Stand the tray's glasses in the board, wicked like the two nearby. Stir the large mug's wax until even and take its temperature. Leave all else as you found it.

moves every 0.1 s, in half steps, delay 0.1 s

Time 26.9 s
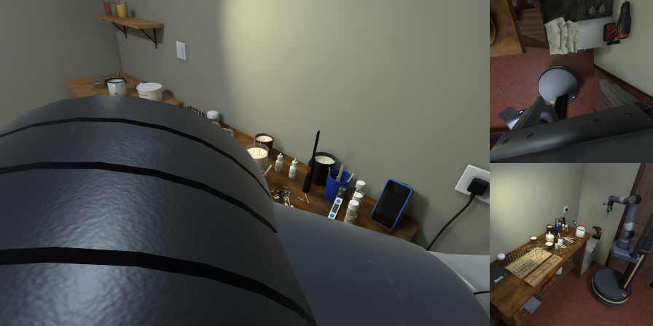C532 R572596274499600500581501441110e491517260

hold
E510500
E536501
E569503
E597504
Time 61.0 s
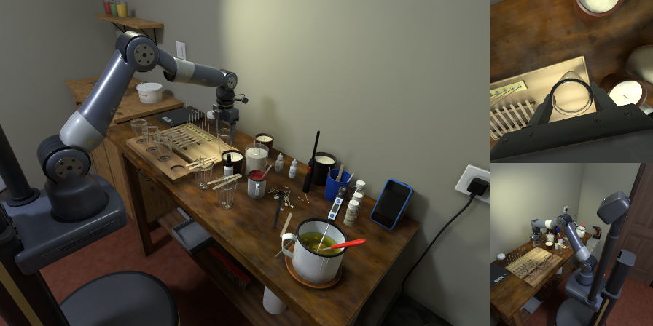C532 R484632509500600499570500429071e425540457

hold
R492472491500500500504
R479448480
R454454456
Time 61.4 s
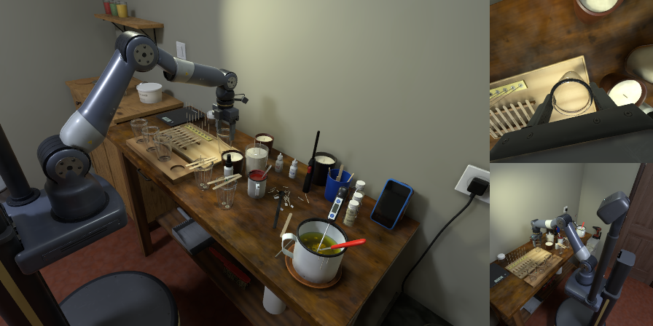C532 R483630508499600499570500429070e424539457

R432478435
R417490423
R416496421
R416500421
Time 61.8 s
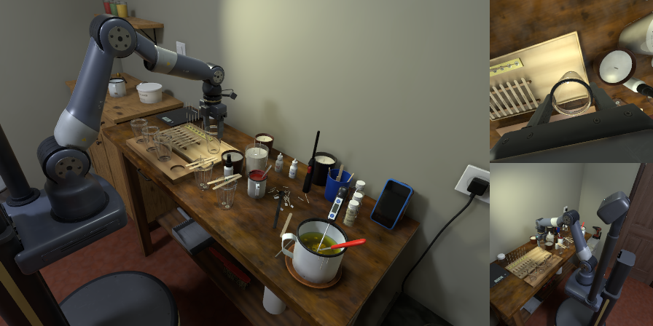C532 R470624496500600500570500429071e412528447

R417500423
R417500423
R421500428
R433500439
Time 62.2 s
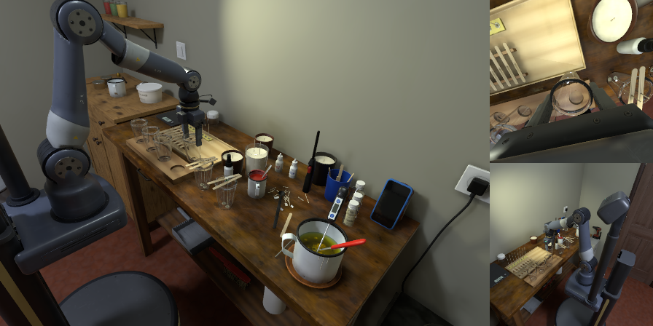C532 R452625479500600500570500429071e398519434

R453500455
R476500475
R493498493
R500498500
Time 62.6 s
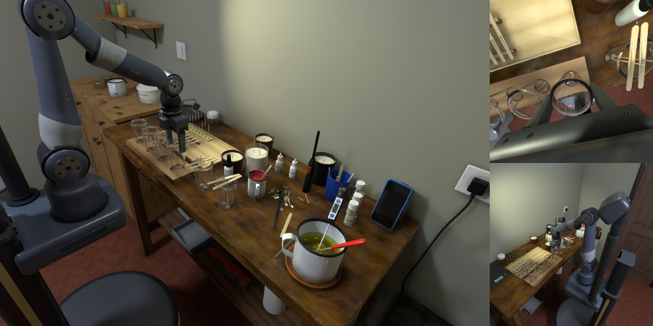C532 R441625469500600500570500429071e388516426

hold
hold
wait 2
R502500499
hold
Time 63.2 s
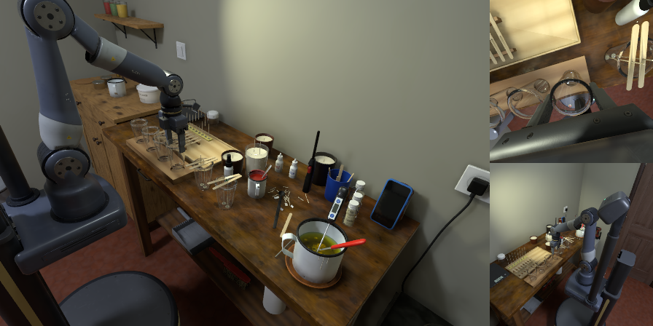C532 R441625469500600499570500429071e389516426

hold
hold
R499510498
R497524499
R497524499
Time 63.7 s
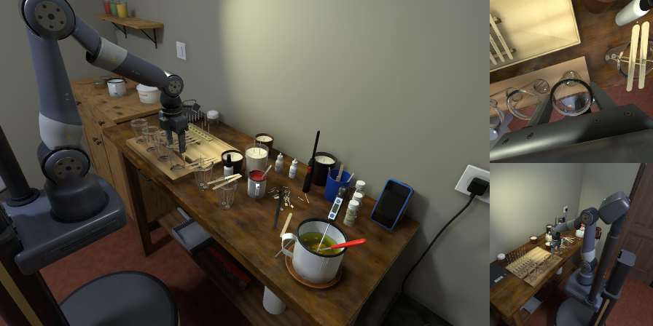C532 R442626469500600499570500429071e389516427

R499514498
R500508500
R500506500500500500512
hold
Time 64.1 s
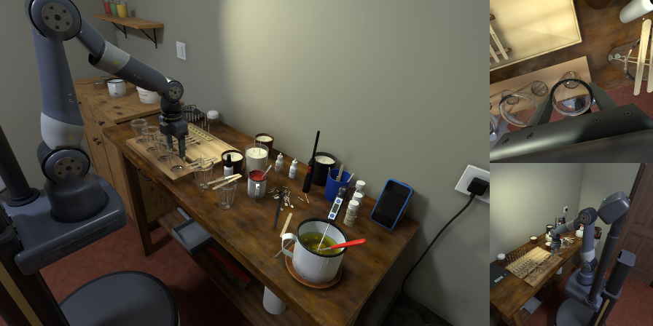C532 R441630469500600499570500429071e391517428

hold
hold
hold
hold
R501470497
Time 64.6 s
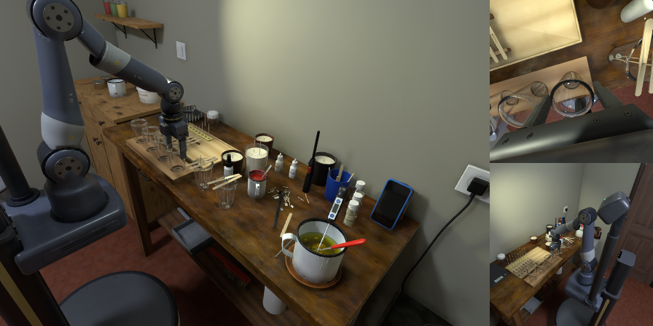C532 R441630470500600499570500429083e391517429

R501440502502500499460
R507426524503500498460
R514432553503500498460
R523454581504500495460
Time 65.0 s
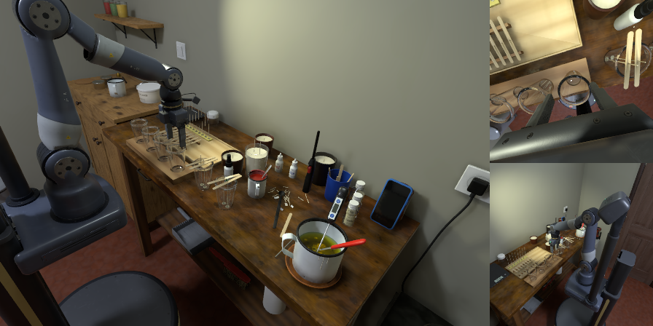C532 R442620472500600501570500429072e387516425

R528480599506500494460
R530492605507498493460
R528492606507498493468
R528490604508500494500
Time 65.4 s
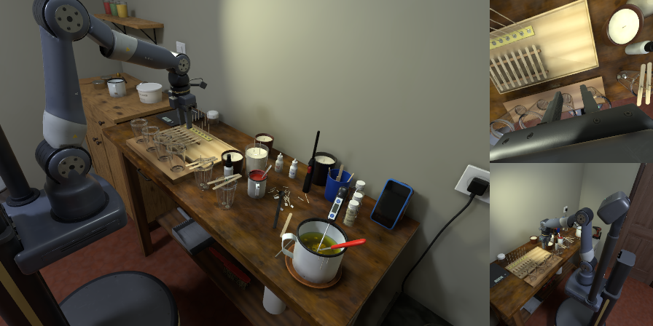C532 R448614495505600504571499429032e392518434

R530490605510500493500
R530492605509500492500
R530492605507500493500
R535496602507500493500
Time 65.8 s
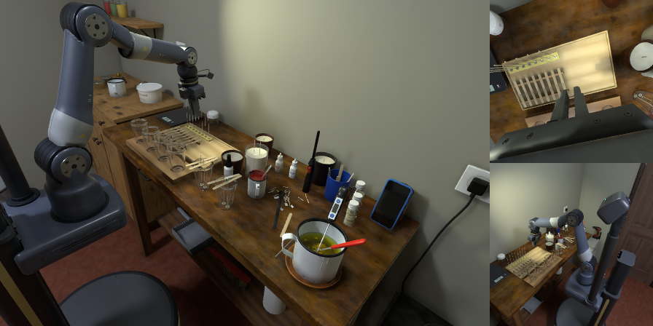C532 R453612515510599509571500429013e400523446

R538500597507500493500
R537508574
R533512545
R521508520
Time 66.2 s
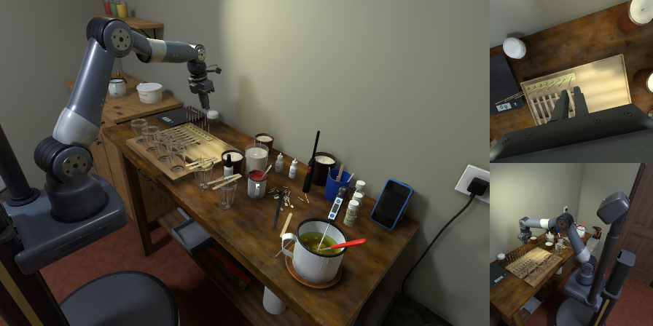C532 R462613537514598513570499429013e407532460

hold
hold
hold
hold
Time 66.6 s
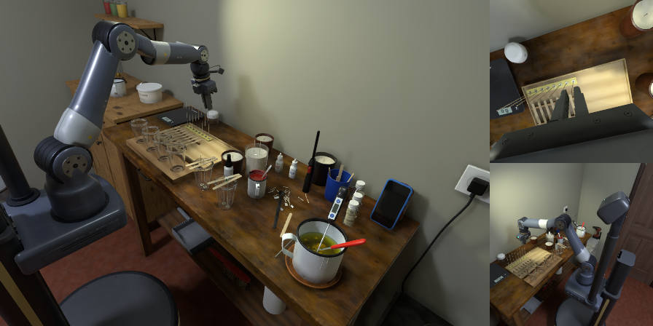C532 R463614538514598513571500429013e409534463

hold
hold
R499496496
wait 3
R500518500
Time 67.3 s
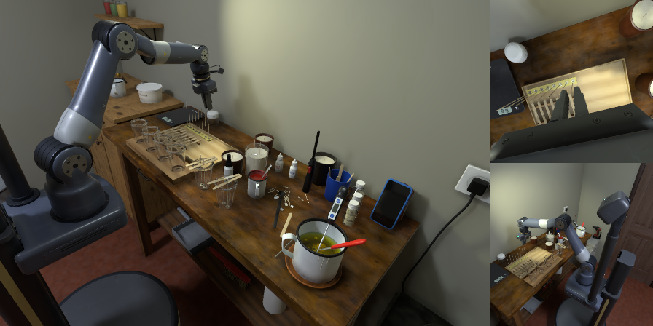C532 R464614538514598513571500429013e409534462

R500534500
R500530500
R499518498
R499510498
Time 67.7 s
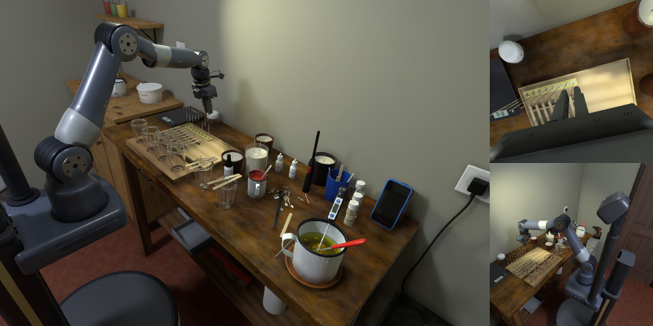C532 R464619539514598513571500429013e410535464

R501506497
hold
hold
R499498498502500499487
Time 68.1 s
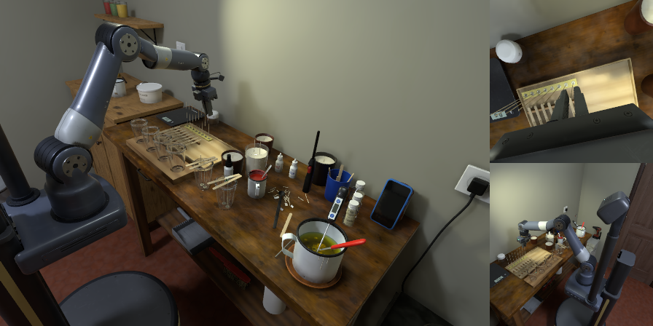C532 R464621538514598513571500429013e410536464

hold
hold
hold
hold
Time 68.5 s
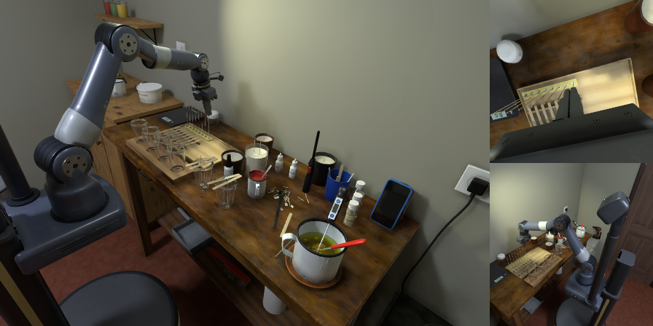C532 R464621539514598514571500429001e410536464

hold
R497468492
R495442482
R489434452
R484446422
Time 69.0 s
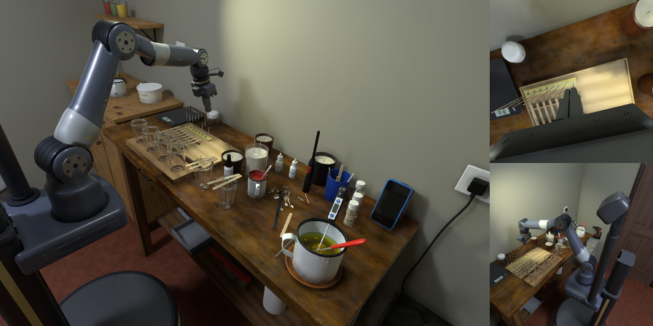C532 R463615537514598514571500429000e408533462

R480452402
R477458397
R477460397
R477460397
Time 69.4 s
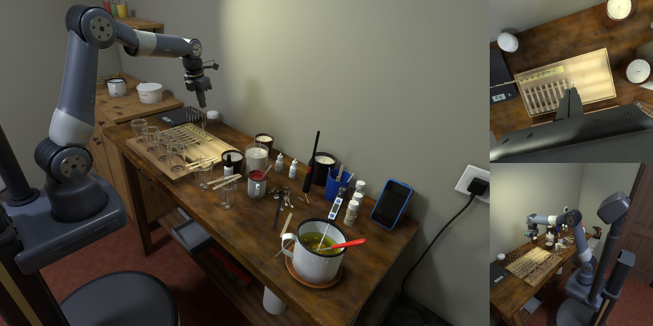C532 R459604519514598514571500429000e400523446

R478460399498500501500
R478462399
R474466397
R470472397
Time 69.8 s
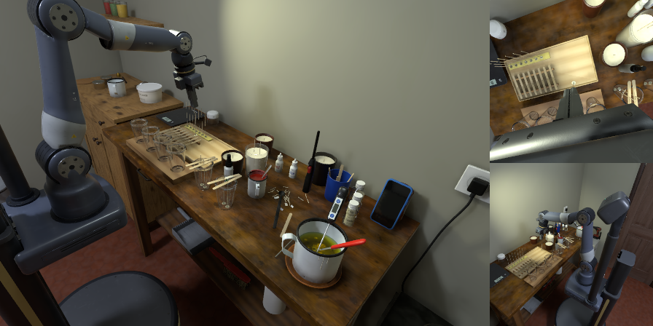C532 R455596497514598514571500429000e389517430

R464482399
R460490404
R465496422
R473500441
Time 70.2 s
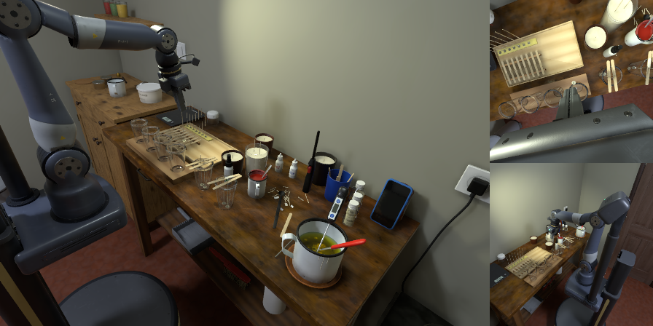C532 R447591476514598514571500429000e375515415

R486500468
hold
hold
hold
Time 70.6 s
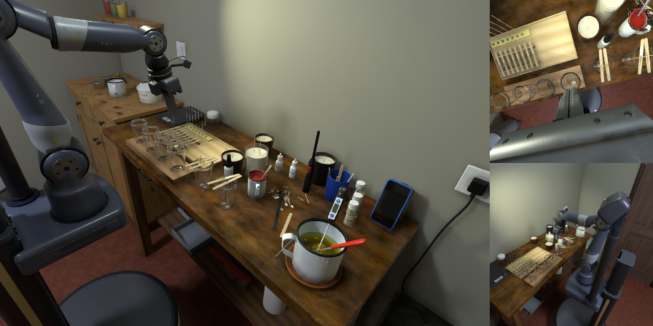C532 R444591467514598514571500429000e368515411

R500500500
hold
R501502502
hold
hold
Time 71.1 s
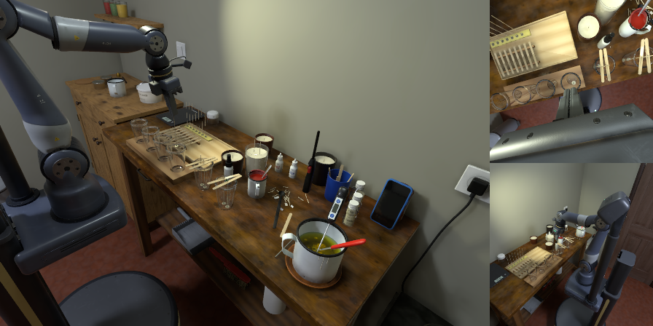C532 R444592468514598514571500429000e369515411

hold
R501528502
R502558503
R504582502
R503590501
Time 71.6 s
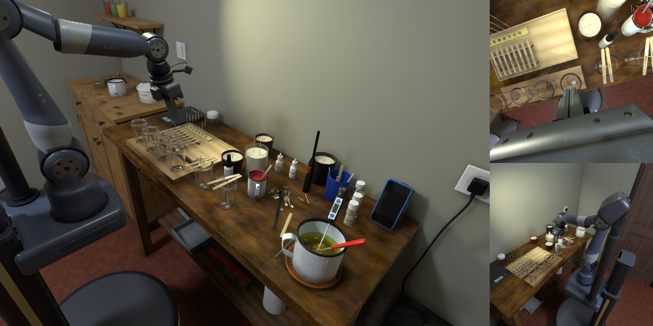C532 R444598468514598514571500429000e371515412

R500584500
R500566500
R500542500
R501524497
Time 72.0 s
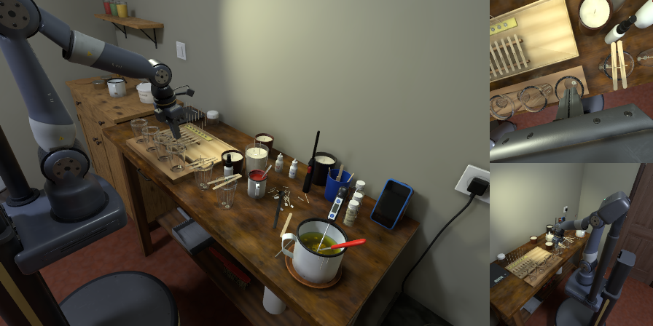C532 R444615469514598514571500429000e377515417

R501514497
R500508500500500500512
R500504500
hold
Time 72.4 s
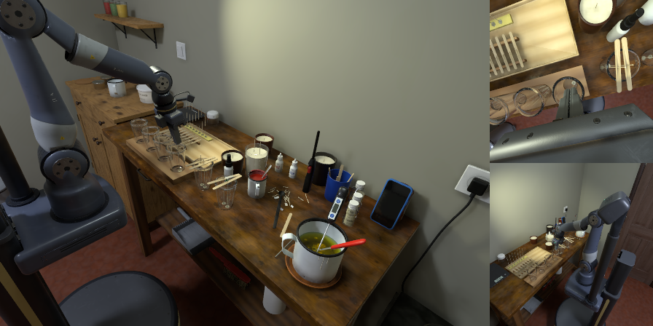C532 R444619468514598514570500429003e379515418

hold
hold
hold
hold
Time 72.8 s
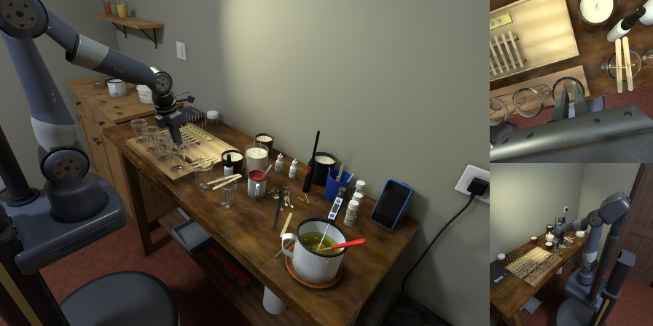C532 R444619468514598514571500429013e379515419

hold
R499470503
R502446513
R508454548
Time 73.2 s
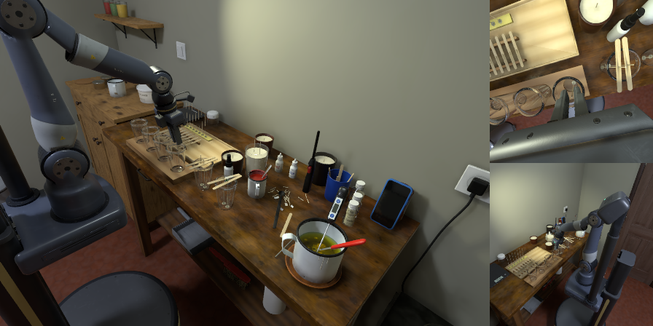C532 R444619469514598513571500429013e378515418

R513476585
R517492604
R516498607
R516500607
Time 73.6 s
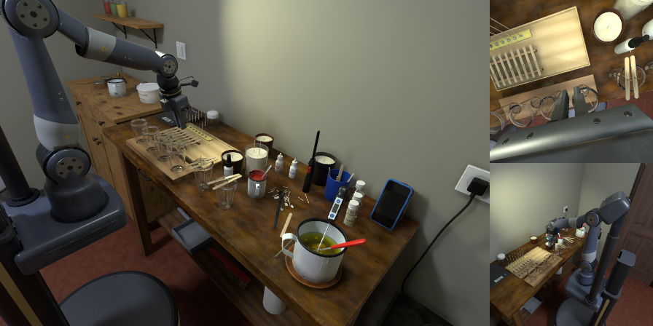C532 R446610484514598513570499429013e384515424

R516500607
R515500605
R516500607
R516500607
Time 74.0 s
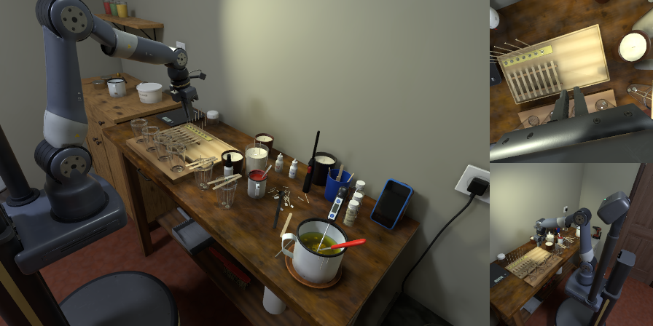C532 R449610505514598513570499429013e394519439

R518500606
R523504603
R527508595
R531512575
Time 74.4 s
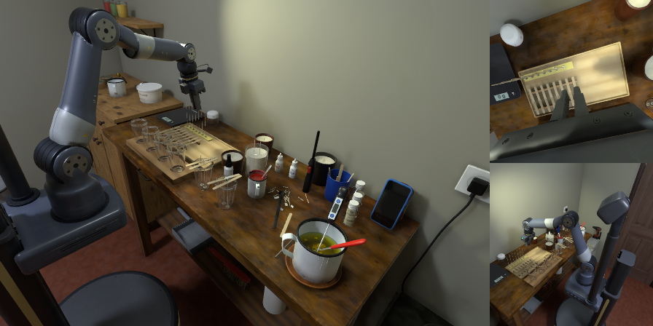C532 R454611531514598513570499429013e402528455

R529512548
R519508521
hold
hold
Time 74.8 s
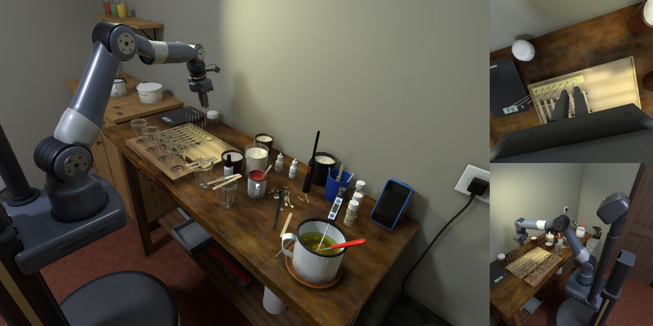C532 R459614543514598513571499429013e407536465

hold
hold
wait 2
R499496496
hold
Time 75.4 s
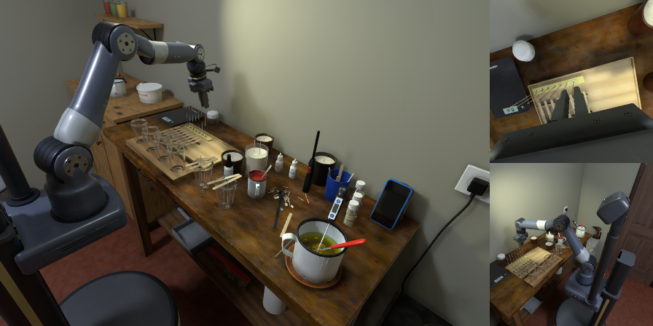C532 R459614543514598513571500429013e407536465

hold
hold
R501516497
R501532497
R501532497
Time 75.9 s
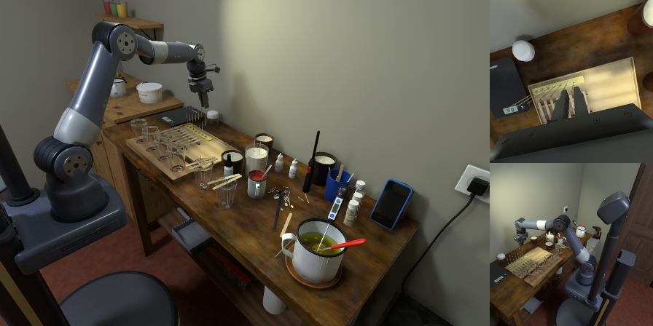C532 R459614543514598513571500429013e408536465

R499518498
R498510497
R499504498
R501502497
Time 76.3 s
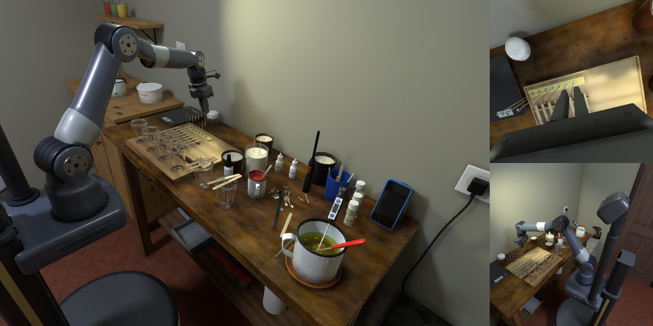C532 R459620543514598513571500429013e408537466

hold
hold
R499496498500500500488
hold
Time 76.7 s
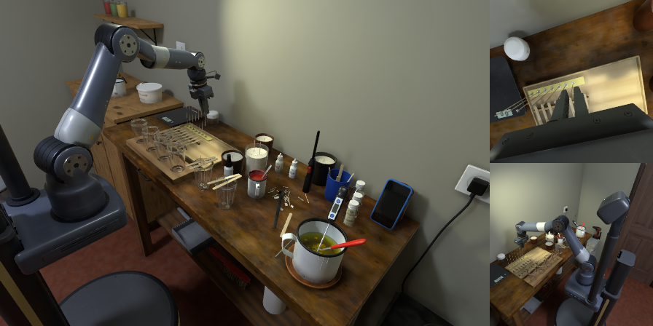C532 R459621543514598513571500429013e408537466

hold
hold
hold
hold
R499470491
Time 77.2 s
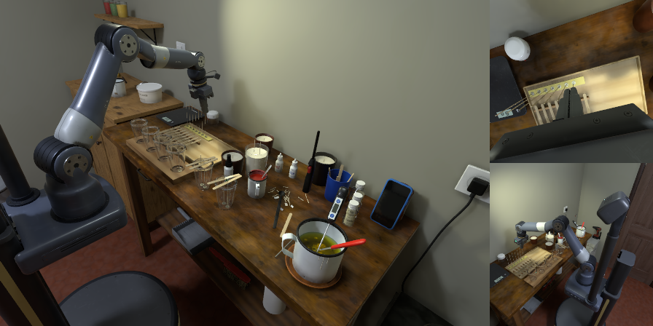C532 R459621543514598513571500429000e408537466

R497442481
R489436452
R484446422
R480452402
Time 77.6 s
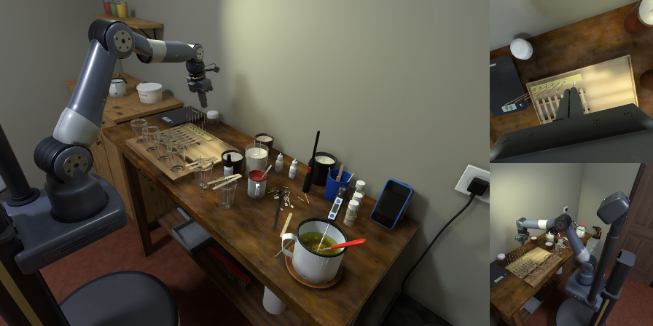C532 R458612539514598513571500429000e406532461

R479458396
R479460396
R479460396
R479460396
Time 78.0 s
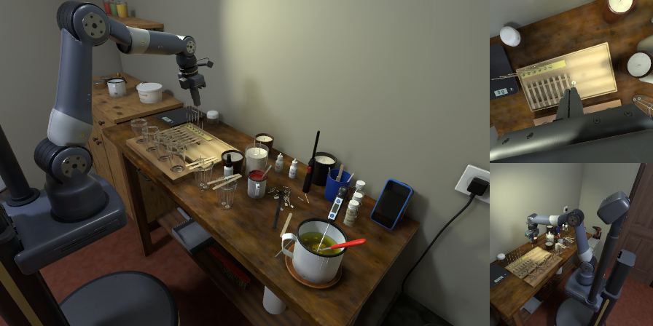C532 R455603520514598514571500429000e397521444

R478462399
R475466399
R472472396
R464482396
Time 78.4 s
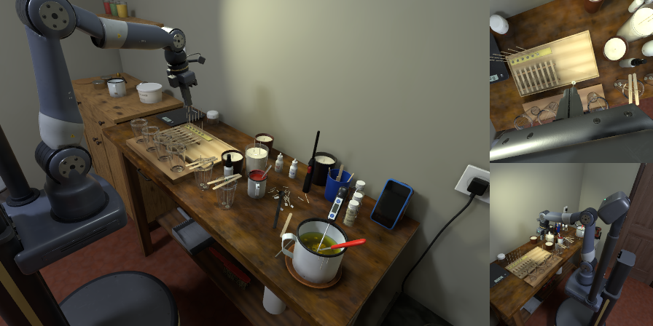C532 R450595498514598514571500429000e386516427

R460490401
R464496421
R474500443
R487500470
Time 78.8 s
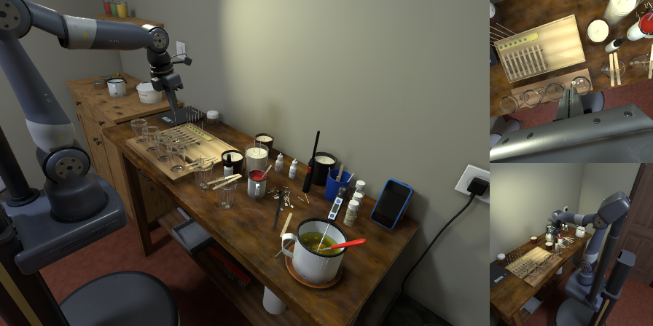C532 R442591475514598514571500429000e371515412

hold
hold
hold
hold
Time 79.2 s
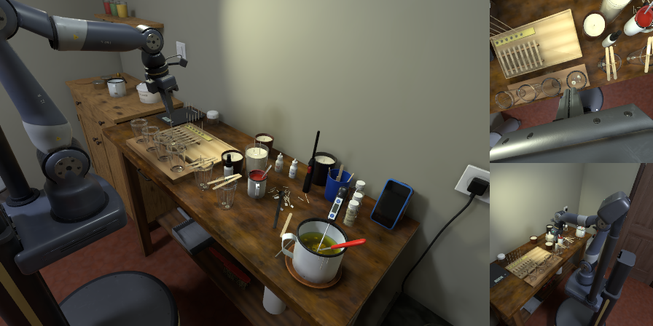C532 R440591472514598514571500429000e369515410

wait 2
R501500502
hold
R502500499
hold
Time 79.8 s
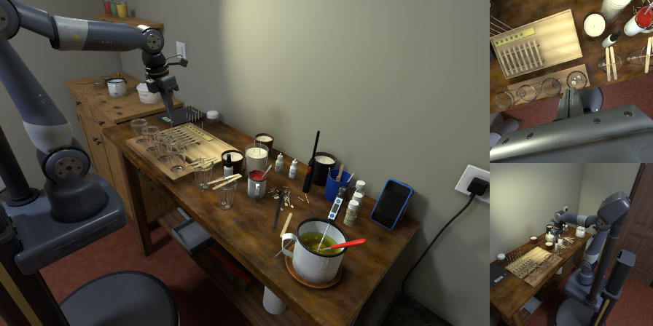C532 R440591472514598513571500429000e369515410

hold
R501528502
R503558501
R503582501
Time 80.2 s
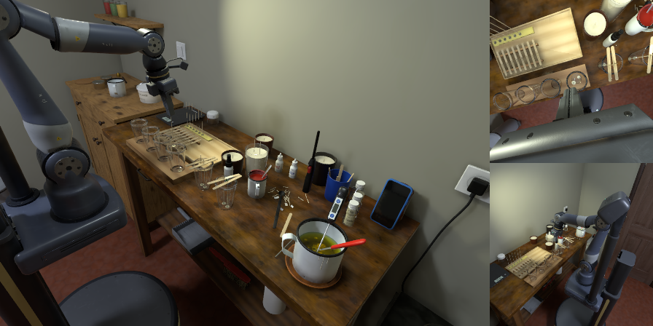C532 R440595472514598513571500429000e369515411

R503592501
R501584502
R500568500
R500542500
